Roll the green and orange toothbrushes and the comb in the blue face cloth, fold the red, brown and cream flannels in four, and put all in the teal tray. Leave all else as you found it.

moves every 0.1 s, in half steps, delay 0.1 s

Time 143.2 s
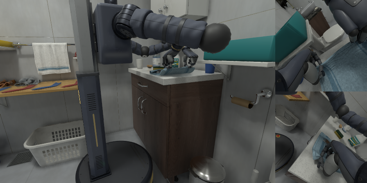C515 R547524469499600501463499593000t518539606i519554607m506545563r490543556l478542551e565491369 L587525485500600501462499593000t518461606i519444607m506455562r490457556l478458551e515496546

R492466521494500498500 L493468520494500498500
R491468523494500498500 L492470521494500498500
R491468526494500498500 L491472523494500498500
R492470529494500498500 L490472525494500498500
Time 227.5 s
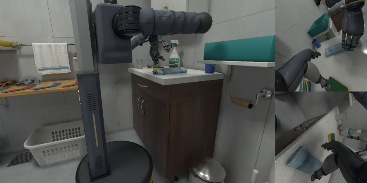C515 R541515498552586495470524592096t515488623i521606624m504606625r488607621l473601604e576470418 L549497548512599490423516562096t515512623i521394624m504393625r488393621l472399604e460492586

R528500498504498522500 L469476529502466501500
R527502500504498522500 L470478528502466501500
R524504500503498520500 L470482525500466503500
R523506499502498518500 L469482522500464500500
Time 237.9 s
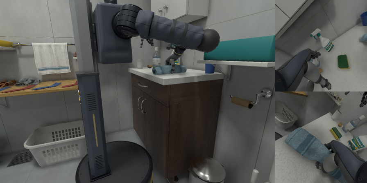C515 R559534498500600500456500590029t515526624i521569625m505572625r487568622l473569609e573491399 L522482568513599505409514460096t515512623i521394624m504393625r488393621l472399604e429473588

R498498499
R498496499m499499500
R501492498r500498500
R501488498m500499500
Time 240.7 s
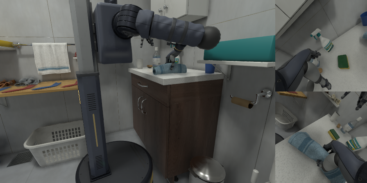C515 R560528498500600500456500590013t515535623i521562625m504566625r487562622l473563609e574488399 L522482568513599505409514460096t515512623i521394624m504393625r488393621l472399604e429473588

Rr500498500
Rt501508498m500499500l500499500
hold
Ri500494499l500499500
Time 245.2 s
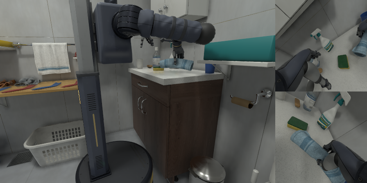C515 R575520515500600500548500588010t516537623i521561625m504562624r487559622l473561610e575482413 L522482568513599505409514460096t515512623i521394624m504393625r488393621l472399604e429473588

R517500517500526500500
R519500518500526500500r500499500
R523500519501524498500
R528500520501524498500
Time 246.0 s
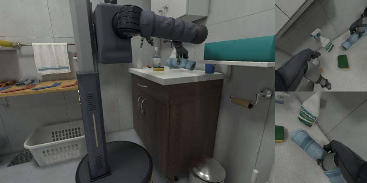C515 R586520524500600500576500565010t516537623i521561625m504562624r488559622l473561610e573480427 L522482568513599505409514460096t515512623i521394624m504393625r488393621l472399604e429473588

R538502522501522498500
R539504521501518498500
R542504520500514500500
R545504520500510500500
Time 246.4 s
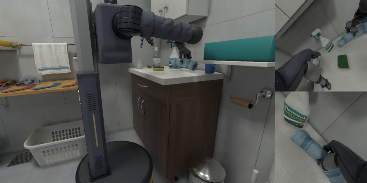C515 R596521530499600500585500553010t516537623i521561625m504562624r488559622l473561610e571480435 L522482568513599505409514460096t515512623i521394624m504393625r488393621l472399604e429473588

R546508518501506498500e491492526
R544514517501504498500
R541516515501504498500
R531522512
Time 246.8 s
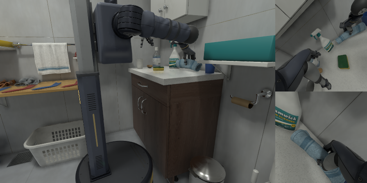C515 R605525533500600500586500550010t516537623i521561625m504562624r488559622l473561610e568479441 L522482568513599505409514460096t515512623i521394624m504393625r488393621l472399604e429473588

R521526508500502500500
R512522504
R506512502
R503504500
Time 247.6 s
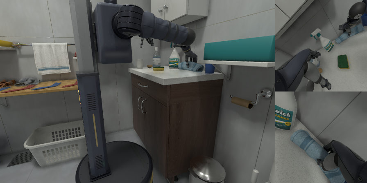C515 R608529534500600500587500550009t516537623i521561625m504562624r488559622l473561610e567481443 L522482568513599505409514460096t515512623i521394624m504393625r488393621l472399604e429473588

R500502500
R500502500500502500500t500504499i500496499m500501500r500502500l499501500
R502504501t500496501i500502500m500503501r500506500l499505500
R502504501500504500500t499485501i500511500m500510501r500512500l499511500
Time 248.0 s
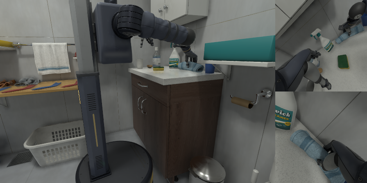C515 R608529534500600500587500549012t515536623i521561625m504563624r488561622l472563610e567481443 L522482568513599505409514460096t515512623i521394624m504393625r488393621l472399604e429473588

R502504501t499491501i500506500m500504501r500506500l500507499
R502502501500502500500t500485500i500512500m500509500r500510500l501511499
R502502501500502500500t500495500i500503500m500502500r500504500l500504500
R502500501500504500500t500489500i500510500m500510500r500511499l500511500
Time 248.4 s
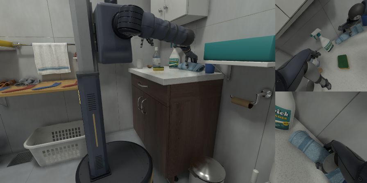C515 R609530535500600500588500547037t515521624i521573625m504572625r488573622l472575609e566482444 L522482568513599505409514460096t515512623i521394624m504393625r488393621l472399604e429473588

R502500501t500497500i500503500m500504500r500504499l500503500
R502500501500502500500t500490500i500510500m500511500r500511500l500510500
R503500500500502500500t500497500i500503500m500503500r500503500l500502500
R503500500500504500500t500490500i500510500m500510500r500510500l500510499
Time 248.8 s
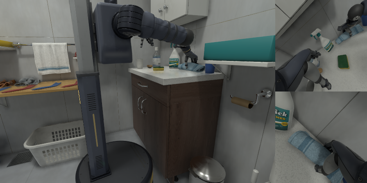C515 R609530535500600500589500545053t515513624i521581625m504581625r487582622l472584610e566481445 L522482568513599505409514460096t515512623i521394624m504393625r488393621l472399604e429473588

Rt500497500i500502500m500502500r500502500l500502500
R500500500501502498500t500490500i500510500m500510500r500510500l500509498
R502500501501504498500t500497500i500502500m500502500r500502500l500502500
R502500501t500490500i500510500m500510500r500510500l500506498
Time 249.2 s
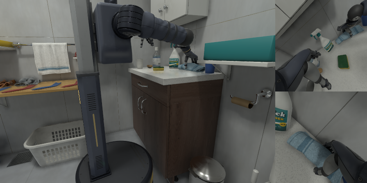C515 R609530535500600500590500543069t515505624i521589625m504589625r487590622l472592608e565482446 L522482568513599505409514460096t515512623i521394624m504393625r488393621l472399604e429473588

R502498501500502500500t500486500i500513500m500514500r500511500l500510495e501486506
Rm500513500r500511500l500508496
Rr500507500l499509496
hold
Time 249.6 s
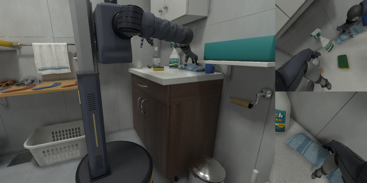C515 R610530535500600500591500542096t514491624i521602625m504602625r487601622l473598606e565480446 L522482568513599505409514460096t515512623i521394624m504393625r488393621l472399604e429473588

Rl499504498
Rt501498500i500502500m500502500r500503500l500503498
R500492500l500502499
R500482500
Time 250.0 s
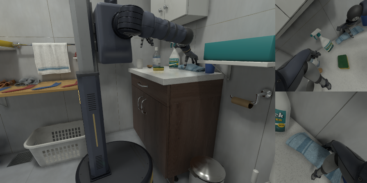C515 R610529535500600500591500542096t515490624i521603625m504604625r487605622l472603603e565480446 L522482568513599505409514460096t515512623i521394624m504393625r488393621l472399604e429473588

R500464497
R497448493501500498500
R489438485502500494500
R480440473505500494500
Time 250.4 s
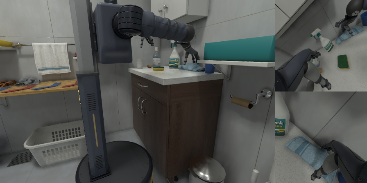C515 R609519534502600501591497542096t515489624i521602625m504604625r487605622l472604603e567475443 L522482568513599505409514460096t515512623i521394624m504393625r488393621l472399604e429473588

R468452459507496497500
R457470450509494501500e529494425
R452480443510492503500e527500418
R449482441509492504500e521502419
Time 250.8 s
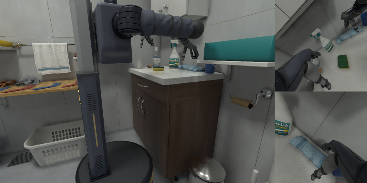C515 R599510522503600509589493546096t515489623i521602625m504604625r487605622l472604603e574474428 L522482568513599505409514460096t515512623i521394624m504393625r488393621l472399604e428473588

R449484441511492505500
R450484442511492505500
R449486441510492507500
R450486439510492507500
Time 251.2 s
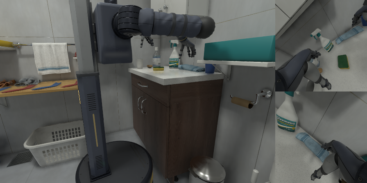C515 R587507510499598518586491550096t515489623i521602625m504604625r487605622l472604603e576476411 L522482568513599505409514460096t515512623i521394624m504393625r488393621l472399604e429473588

R453490439510494507500
R454492437510496507500
R455494436511496508500e492508423
R455494436511494508500e488504417
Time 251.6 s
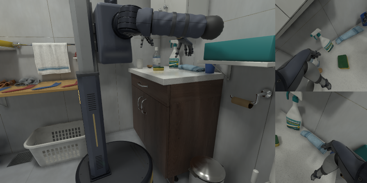C515 R579505498495597525585491552096t515489623i521602625m504604625r487605622l472604603e576478395 L522482568513599505409514460096t515512623i521394624m504393625r488393621l472399604e429473588

R455494436510494510500
R455494436510496510500
R455496436511496508500
R457494437511496508500
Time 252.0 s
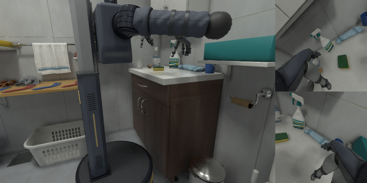C515 R567503482488593534584491554096t515489623i521602625m504604625r487605622l472604603e571480377 L522482568513599505409514460096t515512623i521394624m504393625r488393621l472399604e428473588

R460496442509496509500
R468496452508496506500
R476496468506498505500
R484498481
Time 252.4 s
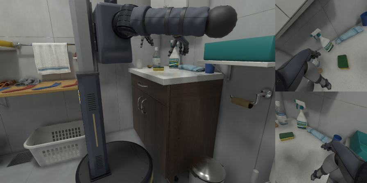C515 R561502473484591539583491555096t515489623i521602625m504604625r487605622l472604603e564480363 L522482568513599505409514460096t515512623i521394624m504393625r488393621l472399604e428473588

R494500491
hold
hold
hold
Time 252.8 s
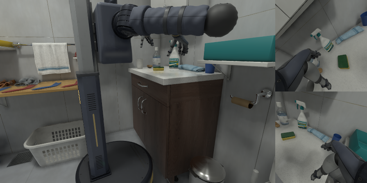C515 R560502472483591539583492555096t515489623i521602625m504604625r487605622l472604603e563479362 L522482568513599505409514460096t515512623i521394624m504393625r488393621l472399604e428473588

L500498500
R500492500e501488496 L500492500
R500482500e500476497 L500482500e500484500
R500470500e500470500 L500472500e497468500
R499462502e500462500 L498462499e498460499
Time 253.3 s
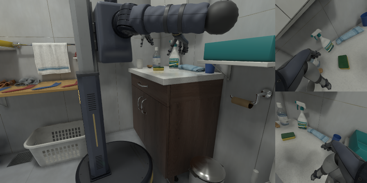C515 R560498472483591539583492555096t515489623i521602625m504604625r487605622l472604603e564475362 L522479568513599505409514460096t515512623i521394624m504393625r488393621l472399604e429469588

R500452500e500454500 L498450499e504460501
R500442500e500450500 L500444500e510458503
R500450500e500454500 L500450500e504456501
R500456500e498456499 L500454500e500454500
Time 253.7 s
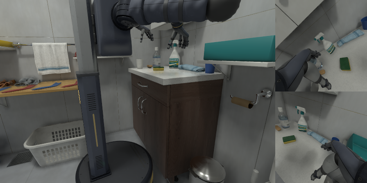C515 R560488472483590539583491555096t515489623i521602625m504604625r487605622l472604603e564464362 L522468568513599505409514460096t515512623i521394624m504393625r488393621l472399604e430460588

R498454499e498454499 L500454500e500454500
R498454499e498454499 L500456500e500456500
R500458500e498456499 L500458500e497456500
R500456500e498456499 L501456498e498454499
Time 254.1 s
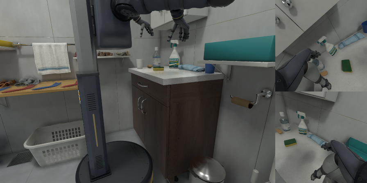C515 R560477472483591539583492555096t515489623i521602625m504604625r487605622l472604603e564454362 L522457568513599505409514460096t515512623i521394624m504393625r488393621l472399604e430450588

R500454500e500456500 L500454500e500454500
R500454500e500456500 L498454499e500456500
R500456500e500456500 L498456499e500456500
R500456500e498456499 L500456500e500456500
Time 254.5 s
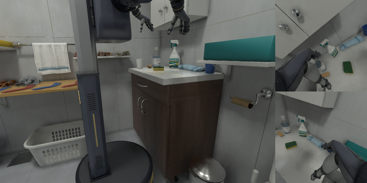C515 R560467472483591539583492555096t515489623i521602625m504604625r487605622l472604603e564444362 L522447568513599505409514460096t515512623i521394624m504393625r488393621l472399604e430440588

R500460500e498458499 L500460500e496454499
R500468500e498460496 L500468500e490452497
R500478500e498472496 L500478500e493464500
hold
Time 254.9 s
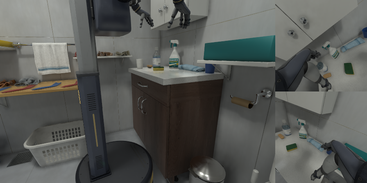C515 R560460472483591539583492555096t515489623i521602625m504604625r487605622l472604603e564436362 L522440568513599505409514460096t515512623i521394624m504393625r488393621l472399604e429431588

R500498500
hold
hold
hold
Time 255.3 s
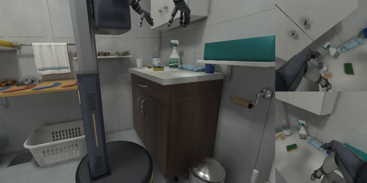C515 R560460472483591539583492555096t515489623i521602625m504604625r487605622l472604603e564436362 L522440568513599505409514460096t515512623i521394624m504393625r488393621l472399604e429431588

hold
Li499500500m500505500r500501500
R500500500 Li497500500m500526496r500518501l500501500
Li496500500m501551478r501551489l503531504
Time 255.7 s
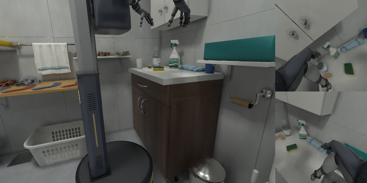C515 R560460472483591539583492555096t515489623i521602625m504604625r487605622l472604603e564436362 L522440568513599505409514460096t515512623i520394624m504402625r488398622l472400604e429431588

Li495500500m502554455r502563459l506557487
Lm502534459r502545449l506556459
Lr502516461l504528453
Lr501501482l501506472
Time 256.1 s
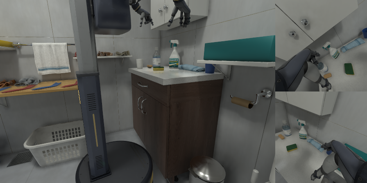C515 R560460472483591539583492555096t515489623i521602625m504604625r487605622l472604603e564436362 L522440568513599505409514460071t515512623i515395624m506456582r490460578l479461579e429431588

Lm500500494l500499490
Lr500500498l501500498
Lr500500498l501500498
Ll500500499
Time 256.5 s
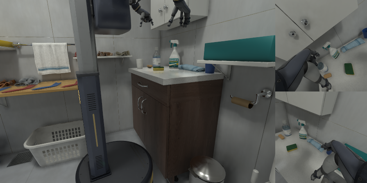C515 R560460472483591539583492555096t515489623i521602625m504604625r487605622l472604603e564436362 L522440568513599505409514460071t515512623i515395624m506456574r490460567l479462561e429431588

hold
Ll500499499
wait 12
L494500505500498500500t500499500i500504501
L483500513502494501500t500491501i500516501
L468500524502486501500t500488501i500517497
